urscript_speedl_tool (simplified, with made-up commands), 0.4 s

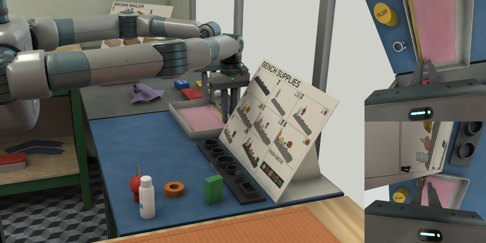R 151 609 1481, 0 100 0, -96 0 -28, 16. L 92 611 1689, 0 100 0, -97 0 -25, 16. Base. Camera 656, -1 38 92, 100 2 0

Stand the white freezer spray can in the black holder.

right: speedl(in_tool([0.002, 0.092, -0.049, 0.01, 0.00, -0.03]), a=5)
right: rq_move(153)
left: speedl(in_tool([-0.028, -0.061, -0.082, 0.02, 0.00, 0.58]), a=5)
left: rq_move(148)
set_base([0.000, 0.000, 0.000])
